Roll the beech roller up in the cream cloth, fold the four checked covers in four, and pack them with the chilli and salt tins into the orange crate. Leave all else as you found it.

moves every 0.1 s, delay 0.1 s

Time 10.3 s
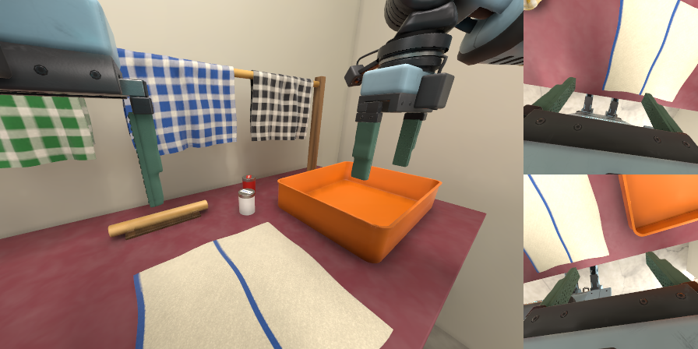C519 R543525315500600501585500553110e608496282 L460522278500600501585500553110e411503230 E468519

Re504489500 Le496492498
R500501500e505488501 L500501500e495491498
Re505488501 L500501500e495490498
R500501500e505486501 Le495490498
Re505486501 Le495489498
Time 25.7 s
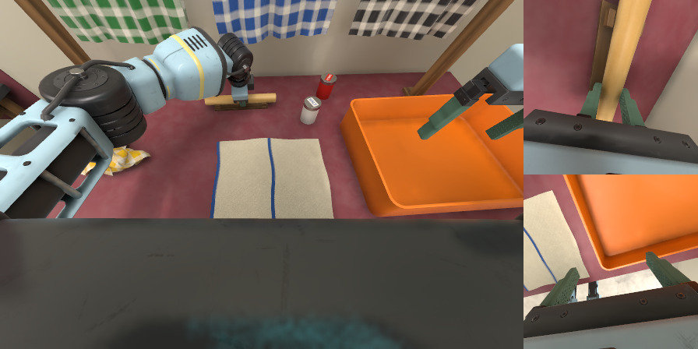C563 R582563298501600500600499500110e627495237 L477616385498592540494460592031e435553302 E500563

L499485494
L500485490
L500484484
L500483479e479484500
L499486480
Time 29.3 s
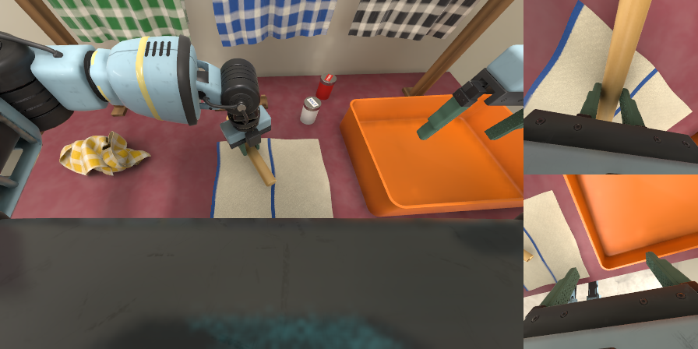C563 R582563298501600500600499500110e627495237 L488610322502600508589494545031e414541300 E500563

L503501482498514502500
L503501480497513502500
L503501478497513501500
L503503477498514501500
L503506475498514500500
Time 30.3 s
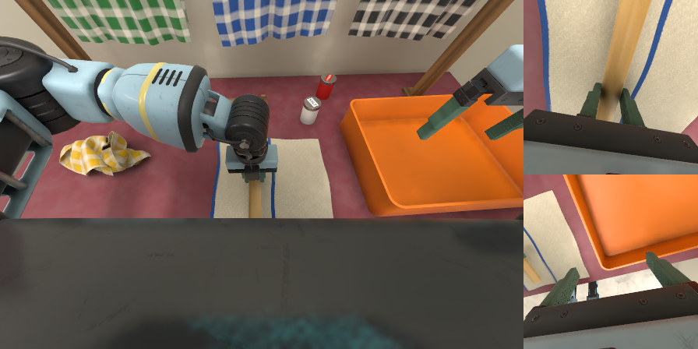C563 R582563298501600500600499500110e627495237 L491614300501600500600499501031e416543301 E500563

L500508500
L500508500
hold
L500501500
hold
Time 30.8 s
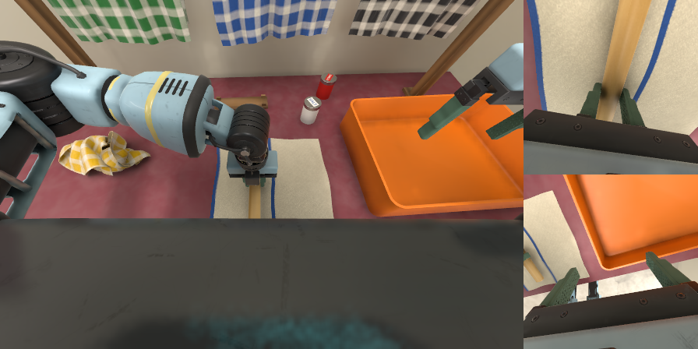C563 R582563298501600500600499500110e627495237 L491618300501600500600499501031e416545301 E500563

hold
L500501500
L500502500
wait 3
L500500500500500500514
hold
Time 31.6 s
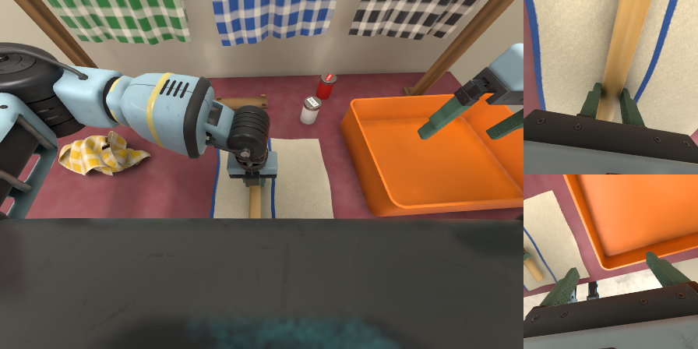C563 R582563298501600500600499500110e627495237 L491618300501600500600499501031e416545301 E500563

hold
hold
L500494501
L500485501
L498480502
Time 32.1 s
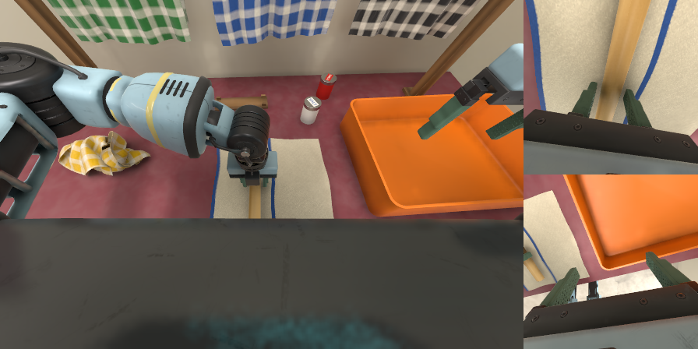C563 R582563298501600500600499500110e627495237 L491617300501600500600499501045e416544301 E500563

L496481505
L488485511
L479491518
L472495523
L468497526
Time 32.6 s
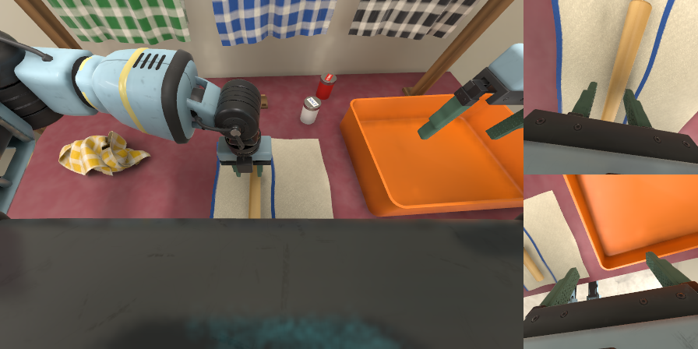C563 R582563298501600500600499500110e627495237 L486609305501600500600499501045e410540299 E500563

L468500526
L471504523e481498492
L474510520
L475515519
L478518516
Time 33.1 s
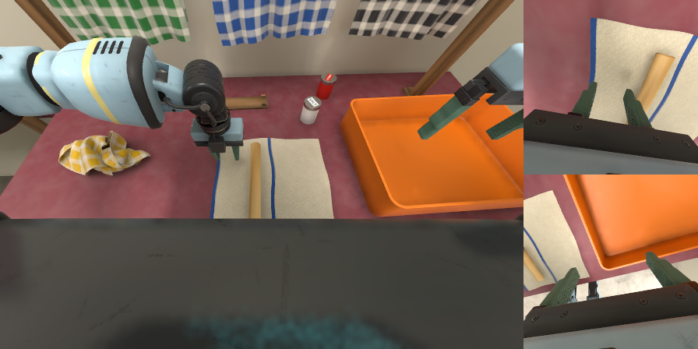C563 R582563298501600500600499500110e627495237 L470610318501600500600499501045e398540295 E500563

L484515512
L491509507
L496504503
hold
L500500500
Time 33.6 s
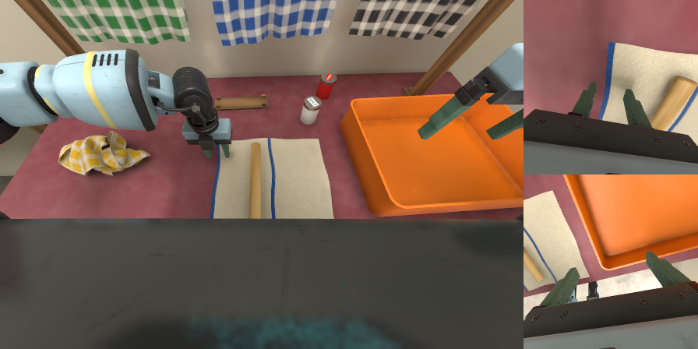C563 R582563298501600501600499500110e627495237 L462616323501600500600499501045e394543293 E500563

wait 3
R501499499500501500500
R501498499500502500500
R502498498501503501500
R502498498501503501500
R503497497501504501500e500498494
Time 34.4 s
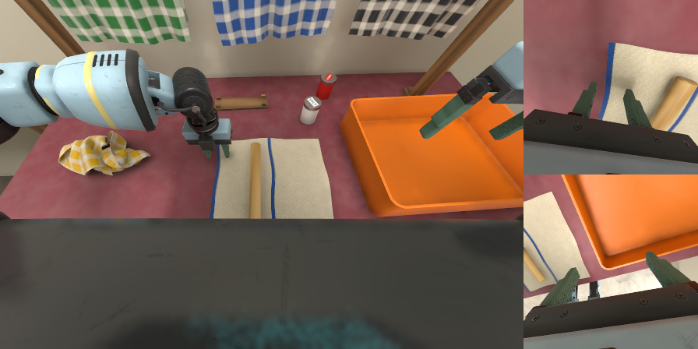C563 R582562298500600501600500497110e627495236 L463616323501600500600499501045e394543293 E500563

R503496497500505501500
R503495497501505501500
R504496496501506502500
R504495495501507502500e503502489
R504495495501507502500e502500488
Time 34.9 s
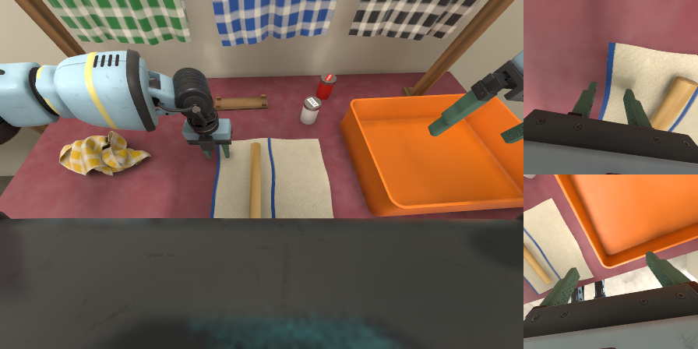C563 R584560296498600503599502488110e629496231 L463617323501600500600499501045e394543293 E500563

R504494494501508502500e503501487
R504494494501508503500e504504486
R503494494501509504500e504505486
R503495493501509504500e504505486
R503494492501509504500
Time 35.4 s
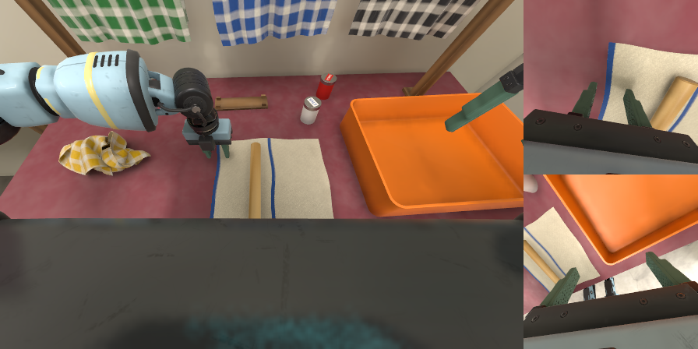C563 R586557292492600506595509472110e631498223 L462616323501600500600499501045e394543293 E500563

R502494492501510504500
R502495492501510505500
R501495492501510505500
R500495492500510506500
R499494492500510506500
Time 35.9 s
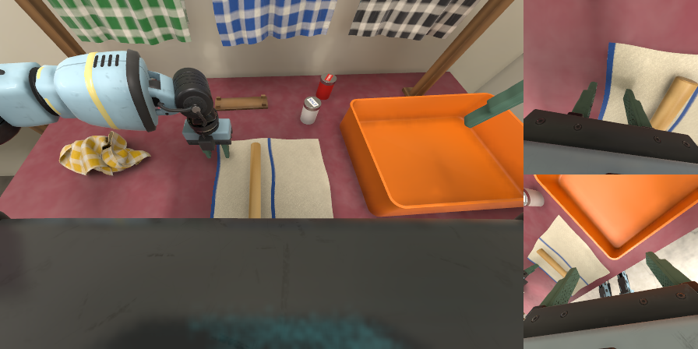C563 R587554289486599510588517457110e634503216 L462617323501600500600499501045e394543293 E500563

R499495492500510507500
R498495491500510507500
R497495491500510507500e505515487
R495495492500510508500e506518490
R494496492499509509500e506518491
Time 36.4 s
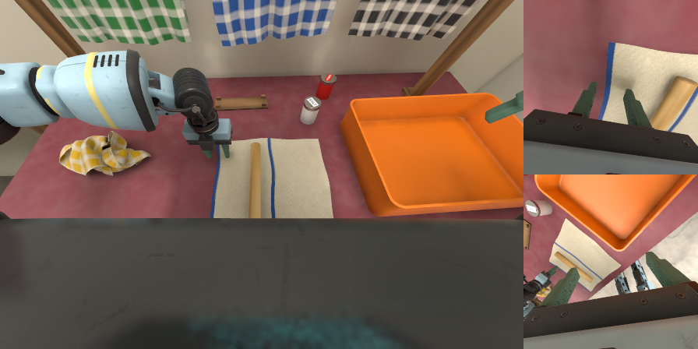C563 R586551283474596514574529440110e637511208 L462616323501600500600499501045e394543293 E500563

R493496492499508508500e505517492
R492495492499508508500e505519494
R491495492498508509500e505519495
R491495492498507509500e505520496
R490495492498506508500e504518499
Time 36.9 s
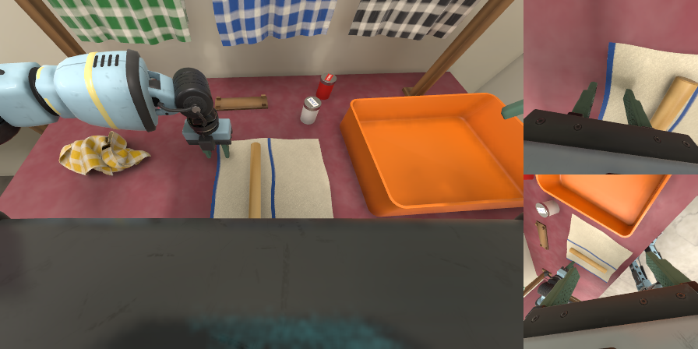C563 R583549279463591518560538429110e639519205 L462616323501600500600499501045e394543293 E500563

R488495493497506508500e505518500
R487495493497505508500e504517503
R487495492497504508500e504518503
R487494491496504507500e504517506
R486494491496504507500e503516508
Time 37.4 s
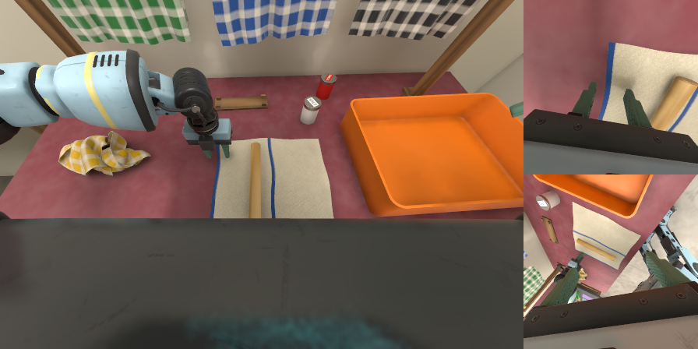C563 R576546275450585518544543421110e641531206 L462616323501600500600499501045e394543293 E500563

R486495492496503506500e503514508
R486494491496502506500e502512510
R486493491495502505500e503511511
R486494490495502504500e502509513
R486495490495501503500e502507513
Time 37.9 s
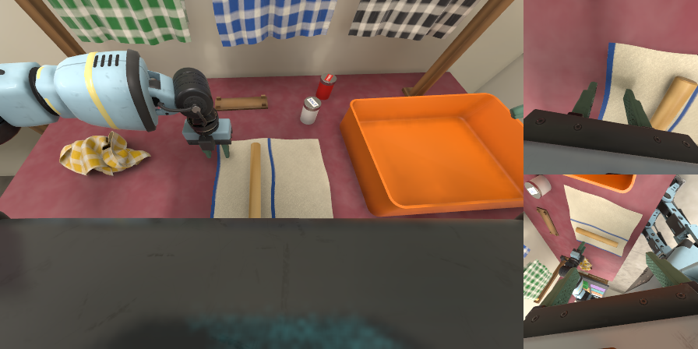C563 R569543271442580515536541416110e643536210 L462616323501600500600499501045e394543293 E500563

R487494490495501502500e502504512
R488495489495501502500e502503512
R488496488495501501500e501502512
R489496488495502500500e501499513
R491498489491507498500e500498514
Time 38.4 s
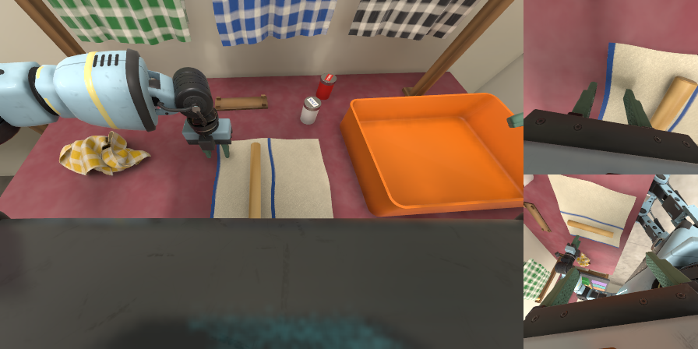C563 R561540264440579508532533411110e643538218 L462616323501600500600499501045e394543293 E500563

R493499490488512497500
R494501491486515496500
R494501491486517495500
R495501491487518494500
R496502492488518494500
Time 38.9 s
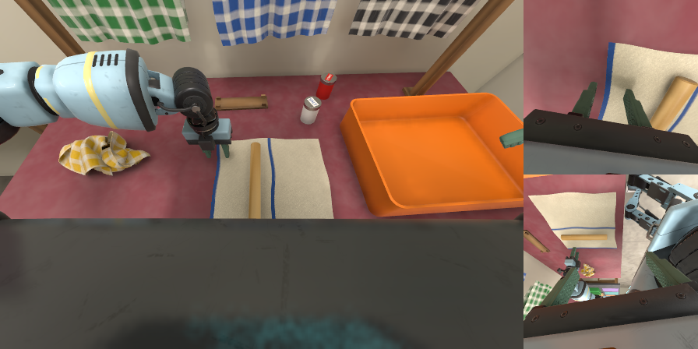C563 R557540259447585504509510401110e643535226 L462616323501600500600499501045e394543293 E500563

R497502495490515494500e497489513
R495504509498501492500e495483522
R492507524505485491500
R489510532508476491500
R487512532508474492500
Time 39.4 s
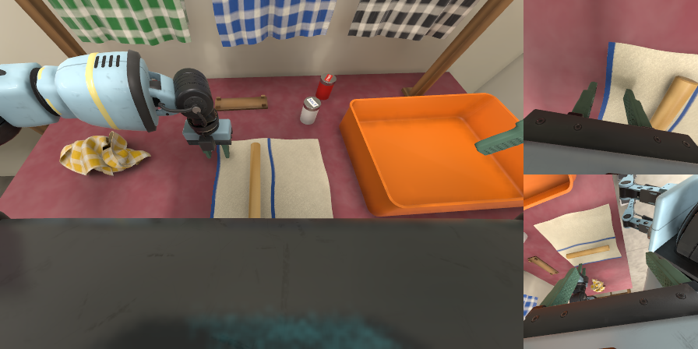C563 R554542264460592501509505401110e639527241 L462617323501600500600499501045e394543293 E500563

R486514529507475493500e484487538
R486515527507476493500
R485516525507477493500
R484518524506477494500
R483519522505477494500
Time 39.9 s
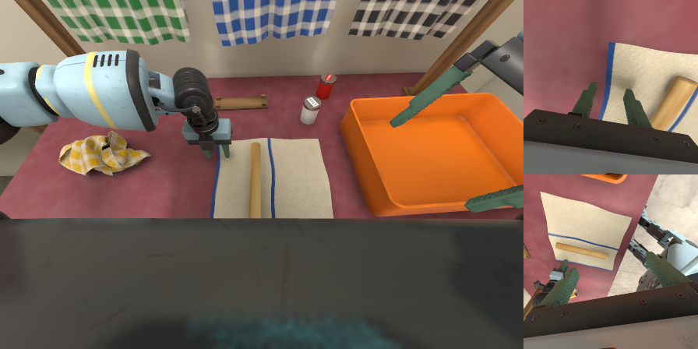C563 R546550279474596497553512416110e629522261 L462616323501600500600499501045e394543293 E500563

R483519520505478494500e479497530
R483518518505479495500e479496526
R484518516504480495500
R484518514503481495500
R484519512503482496500
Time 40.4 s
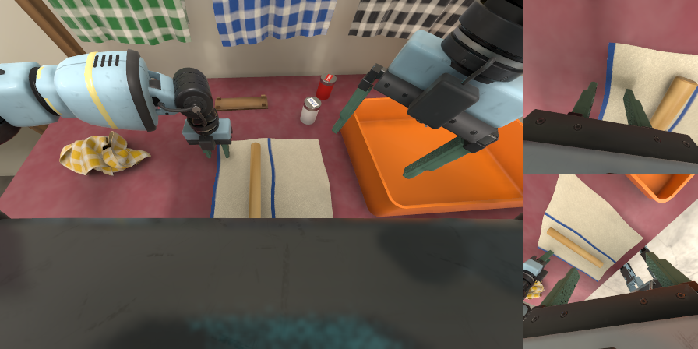C563 R538560288485599496581511442110e620522274 L463617323501600500600499501045e394543293 E500563

R485517511503482496500
R486516509503483496500
R486515508502485497500
R487515506502486498500
R488513506502487498500e485502511
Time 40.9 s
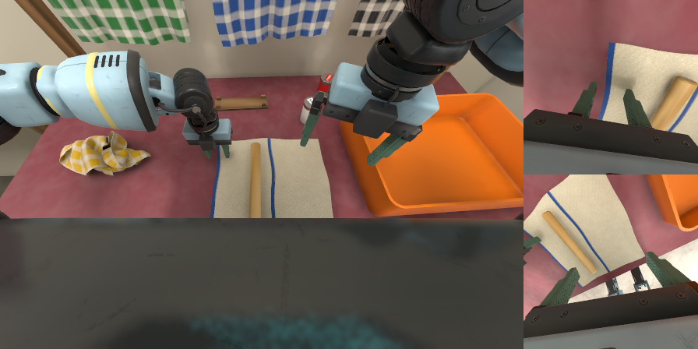C563 R529570295494600497596505474110e607525286 L462617323501600500600499501045e394543293 E500563

R489512505502489497500e486500510
R491511504502490498500
R492509503501491498500
R493507502501493498500
R494507501501494499500
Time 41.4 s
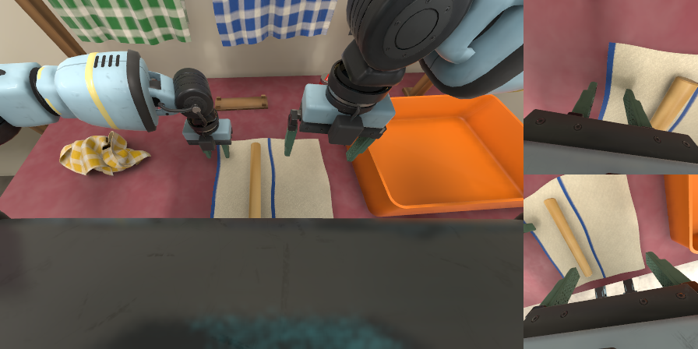C563 R524575297498600499600502492110e602526290 L462617323501600500600499501045e394543293 E500563

R496505501501495500500
R497503501500497500500
hold
R499501500500499499500
hold
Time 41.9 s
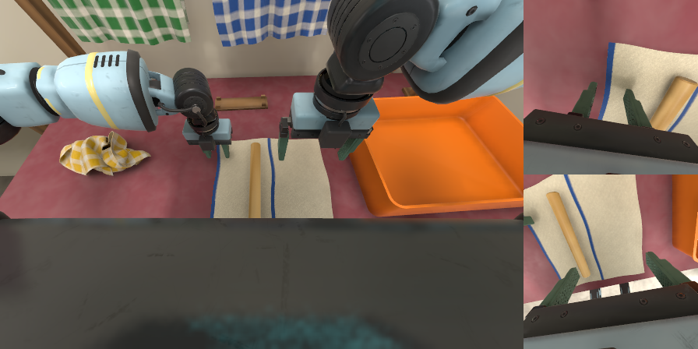C563 R522578297500600500600500500110e599527292 L462617323501600500600499501045e394543293 E500563

R500500500500500500500
hold
R499500500500500500495
R492504496
R483508492500500500488
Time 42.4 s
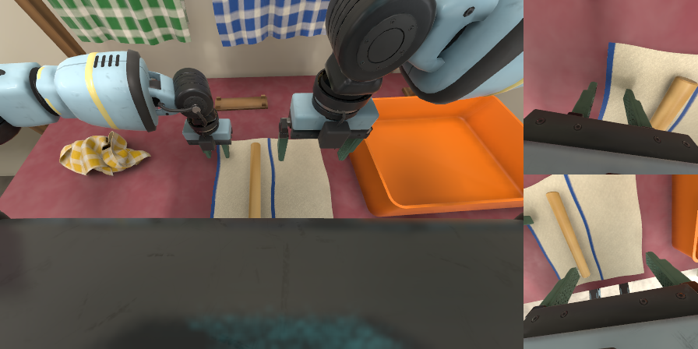C563 R522578297500600500600500501108e598527292 L462617323501600500600499501045e394543293 E500563

R474513488
R467517485500500500491
R465520484
R465520485500500500490e462505512
R465520486
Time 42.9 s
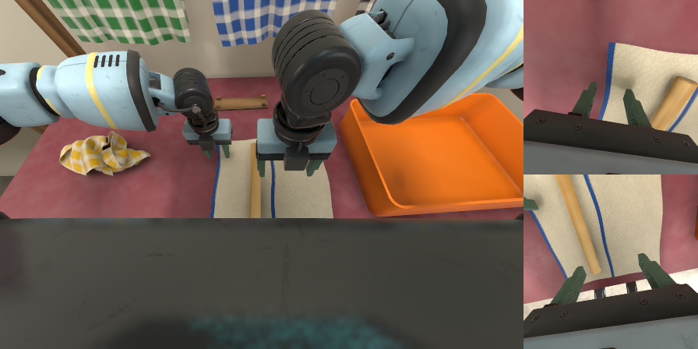C563 R506587290501600500600499501080e580530299 L462617323501600500600499501045e394543293 E500563

R466521486500500501491
R466522487
R466522487500500501491
R466523488
R467523489500500500493
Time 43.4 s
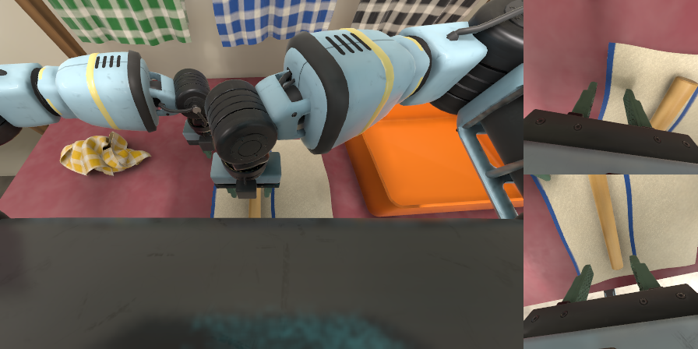C563 R489597284500600500600500500059e563536302 L462617323501600500600499501045e394544293 E500563

R467523489e462512498
R467524490500500500495e465512497
R468526491e466515495
R469526492
R476520494501500501500
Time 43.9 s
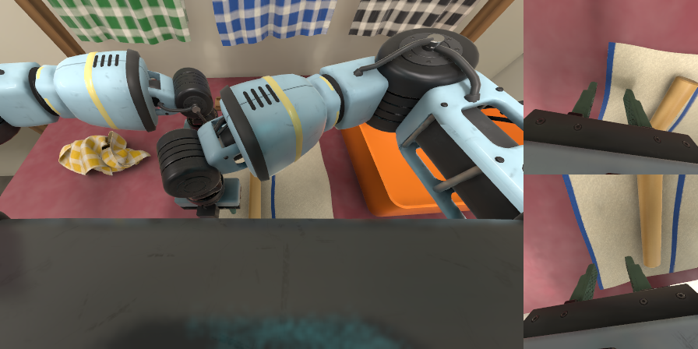C563 R471610278501600499600499500047e543543301 L463616323501600500600499501045e394543293 E500563

R484514496
R492509498 L501502500
R497507499500500500497 L501505500
R500507500 L500508500
R500508500 L500509500
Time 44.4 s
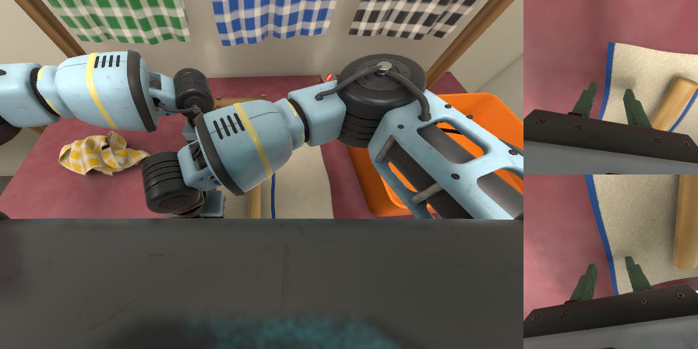C563 R463618276500600500600500500044e535549298 L463617323501600500600499501045e394544293 E500563

R500508500 L500510500
R500508500 L501509500
R500506500 L501507500
R500504500 L500505500
L500505500
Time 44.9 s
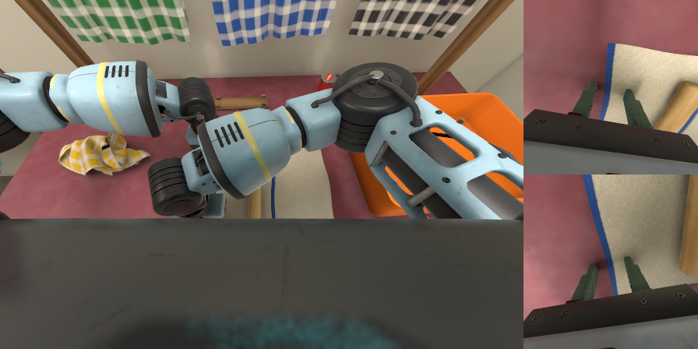C563 R463622276500600500600500500044e534550298 L463621323501600500600499501045e395546293 E500563

hold
L500505500500500501500
hold
R500503500
hold
R500503500499500499500 L499504500500500498500
R501502500499500497494 L500503500500500496493
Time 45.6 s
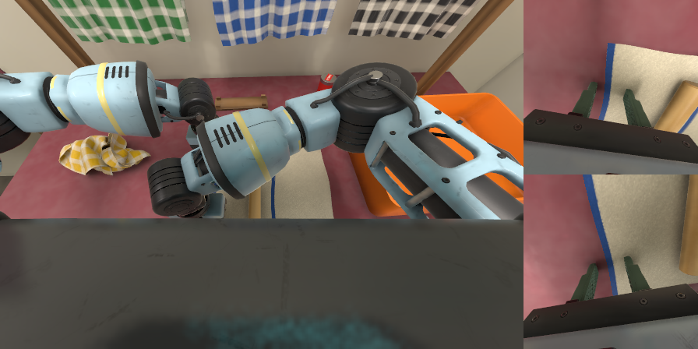C563 R463622276501600501600499500044e534550298 L463621324501600501600499501045e395546293 E500563

R502502500500500497500 L501503500
R504502500500500499489 L503503500500500499486
R505502500 L504504500
R506502501500500499492 L505504500500500499478
R506502501 L507503500
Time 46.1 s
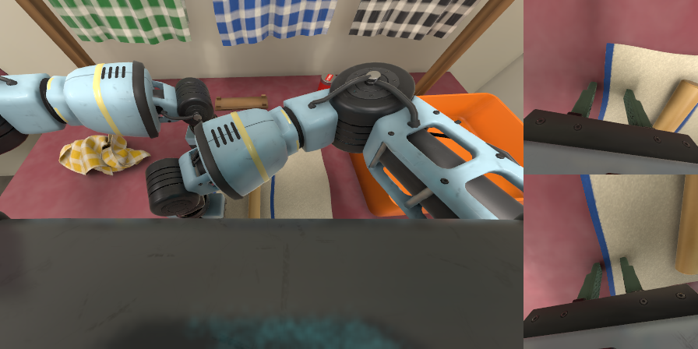C563 R464622276504600500600496501025e534550298 L463621324504600501600496501045e394547293 E500563

R505502501500500500494 L508503500500500498478
R506502501 L507503500
R505502500 L505503500
hold
hold
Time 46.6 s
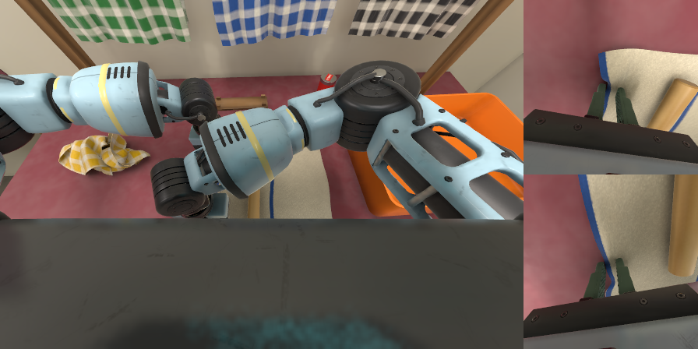C563 R466622276504600501600496501019e535550299 L466621324505600501600495501018e395547293 E500563

hold
R503502500499500500491 L503503500499500500491
R504502500499500500491 L505503500499500500491
R503502500500500500493 L503503500500500500494
R501502499500500500494 L501503500501500500494
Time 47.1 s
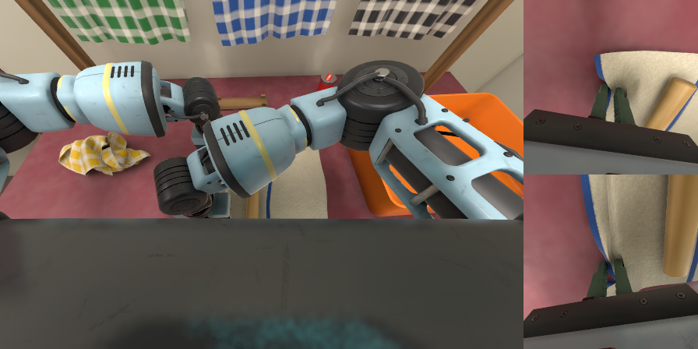C563 R467622276504600501600496500011e536550299 L467621323504600500600496500010e396547294 E500563

R500502499499500500494 L500503501500500499495
R501502499499500500494 L500503501500499499495
R501502499500500500495 L500504501500499500500
hold
hold
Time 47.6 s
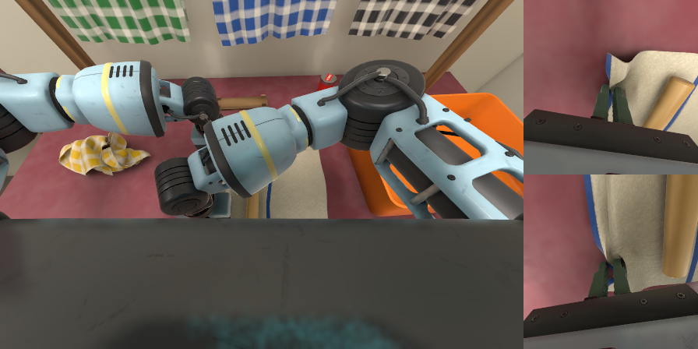C563 R467622276504600501600496500010e537550299 L467621323505600500600495501008e396547294 E500563

hold
R501498498 L501501501
R502495498499500500500e503494501 L502497501500500501500
R504492499499500501500e506492502 L503493501500500502500
R505488500499500502500 L504487500
R505485500500500502500 L505485500501500502500
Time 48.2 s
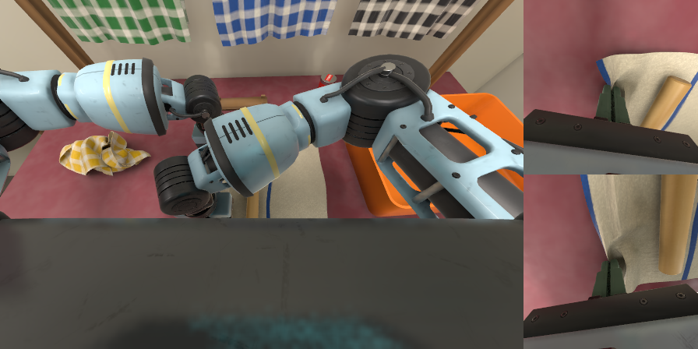C563 R468619276503600500600497500002e539547300 L468619323503600500600497501003e398545294 E500563

R504485500500500502500 L505485500501500502500
R503488500 L503489500500500502500
R503492500 L502493500
R502496500
hold
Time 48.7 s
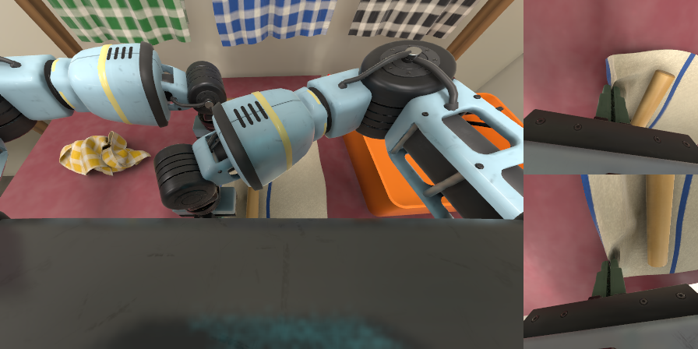C563 R470613276500600500600500500002e541545301 L470613323501600501600499501003e400543295 E500563

L500500500
hold
R500501500500500501500
hold
R500500500 Le498513499
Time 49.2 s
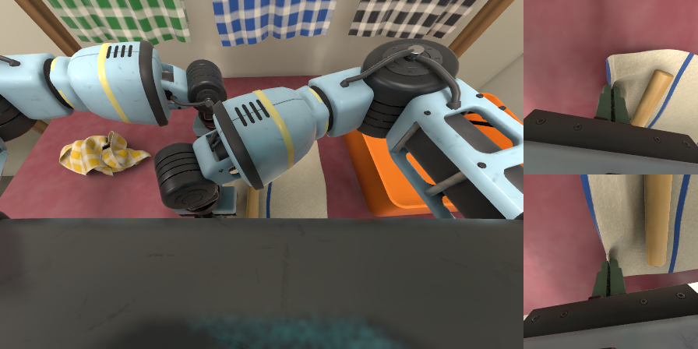C563 R470613276500600500600500500002e542545301 L470613323501600501600499501003e400542295 E500563

Le496526497
L500500500e497531496
Le498530495
Le501530495
Le502530494
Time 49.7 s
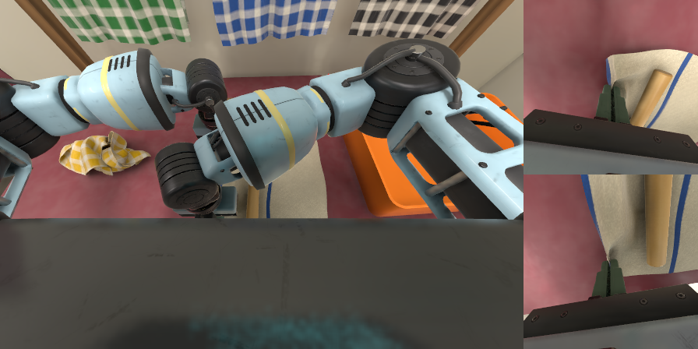C563 R470612276500600500600500500002e542545301 L470612323501600501600499501003e399554294 E500563

L500500501e504530494
Le505529494
Le507529493
Le509528492
L501500500e509524493
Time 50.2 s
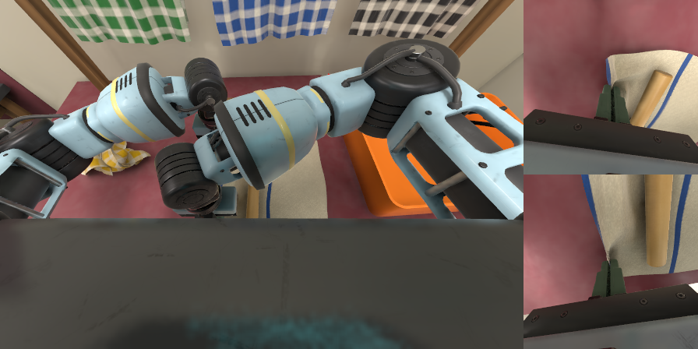C563 R470612276500600500600500500002e542545301 L470612323501600500600499500003e401570291 E500563

R502497500 L503497500500499501500
R505492500500500502500 L506493500500499502500e507495506
R508488500500500503500 L510488500501500503500e509483511
R511488500500500504500 L513487500501500504500e512479513
R512488500500500504500 L514487500500500504500e514477514
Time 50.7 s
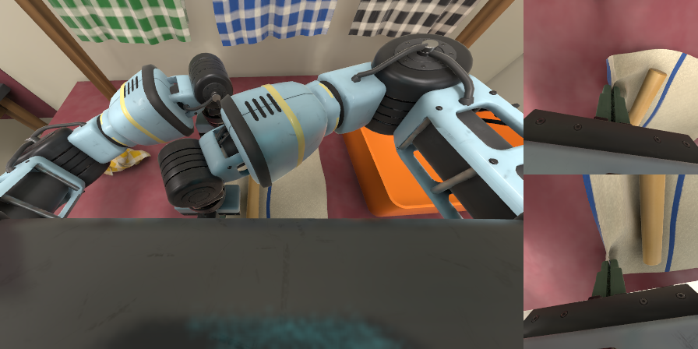C563 R473609276497600500600503500002e547543302 L473609323497600501600503501003e407570293 E500563

R513488500499500504500 L515489500499500504500e516477513
R514488500499500505500 L515489500500500505500e519476513
R516490500500500506500 L516489500500500506500e521475512
R517491499500500506500 L517491500500500507500e524476511
R517491500500500507500 L517491501500500507500e526475510
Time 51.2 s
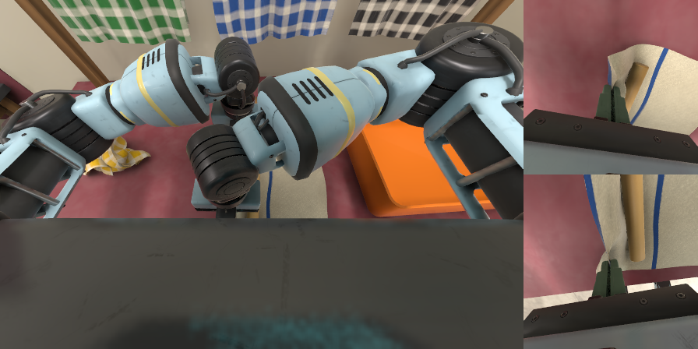C563 R481603276487599500599513500002e561541303 L482603323487599500599513501003e418558300 E500563

R517495500499500507500 L517495500500501507500e526479508
R517498499499500507500 L517497500500500507500e527487505
R517501499500500507500 L517501500500500507500
R517504500500500508500 L517504500500500508500
R517507500499500508500 L517507500500500508500
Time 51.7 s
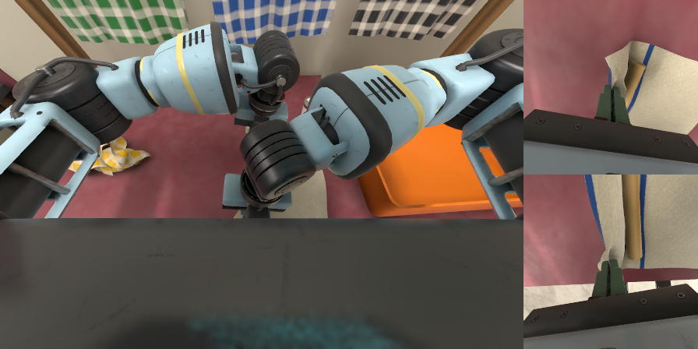C563 R490601276474596500596526500002e579544300 L491601323474597500597526501003e433551302 E500563

R516508499499500508500 L517508500501500508500
R514509499500500509500 L515510500501500508500
R513510499500500509500 L513511500500500508500
R511512500500500508500e529512486 L511513500500500508500
R510514500500500508500 L511515500500500508500
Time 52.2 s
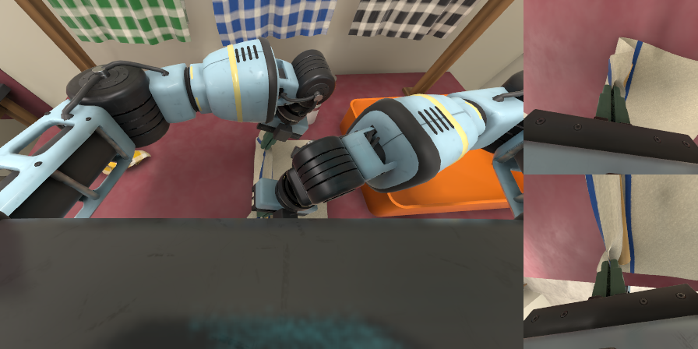C563 R497606276460592500592540500002e594551295 L498606323461592500592539501003e446552301 E500563

R508516500500500508500 L509516500500501508500
R507517499500500508500 L508517500500501508500
R505517499500500508500 L506518500501500508500
R504516500499500507500 L504517500501500507500
R503514500499500505500 L502513501500500504500
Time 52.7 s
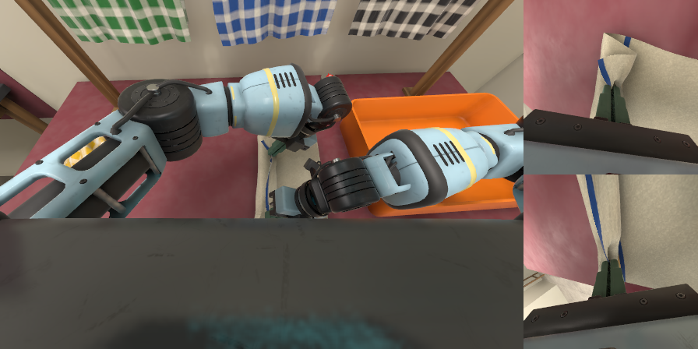C563 R502614276447585500585553501002e607559286 L503614323447585500585553501003e461556297 E500563

R501510500500500503500 L501510501500500503500
R499506500 L499508501
hold
hold
R500500500
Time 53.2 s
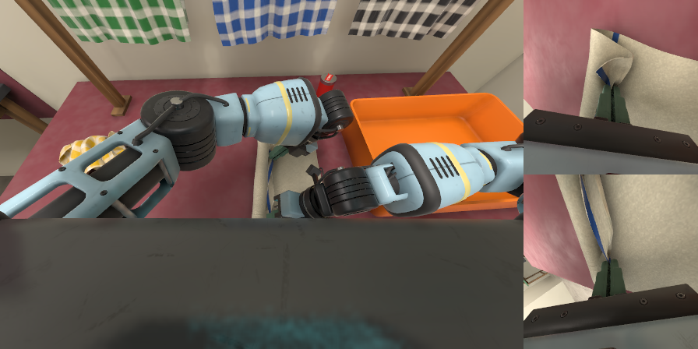C563 R503619276443582500582557501002e610563282 L504619324443582500582557501003e466558294 E500563

hold
hold
hold
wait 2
R502500500500500498500 L503500500500500498500
R505501500500500497512 L505500500500500496511
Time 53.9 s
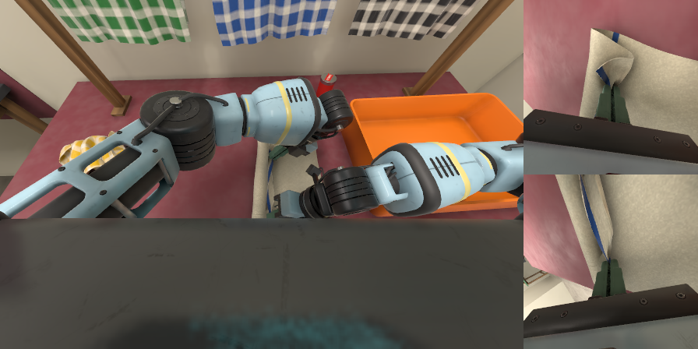C563 R503619276443582500582557500002e610563282 L504619324443582500582557501003e466558295 E500563

R504501500500500497500 L504500500
hold
R500499500
R501499500 L501500500e502496500
R504496502500500498500 L504496500500500497500e500492502
